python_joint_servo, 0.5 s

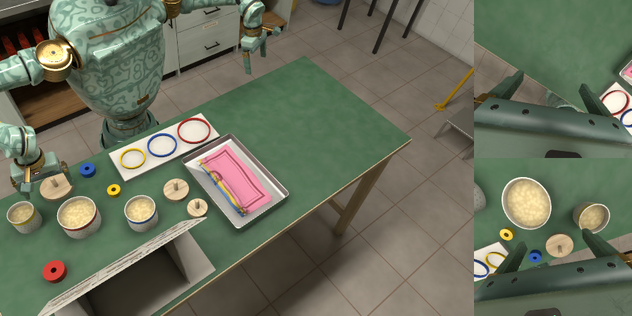R joints 70 103 -58 119 -118 109 -172, 332 -491 980, -1 0 -100, -42 -91 1, 110. L joints 83 67 -55 121 132 -131 -73, 449 330 1016, 18 3 -98, 17 -99 0, 110. Torso joints 273. Base. Camera 1084 -616 1905, -36 49 -80, 77 64 5
right.servo_j([1.220, 1.799, -1.008, 2.077, -2.059, 1.900, -3.007])
right.gripper.move(0.110)
left.servo_j([1.441, 1.176, -0.963, 2.116, 2.309, -2.292, -1.272])
left.gripper.move(0.110)
torso.move(0.273)
base.move(0.000, 0.000, 0.000)

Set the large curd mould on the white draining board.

right.servo_j([1.220, 1.797, -1.005, 2.079, -2.062, 1.904, -3.004])
left.servo_j([1.438, 1.177, -0.961, 2.113, 2.306, -2.291, -1.277])
base.move(-0.027, -0.057, 0.171)
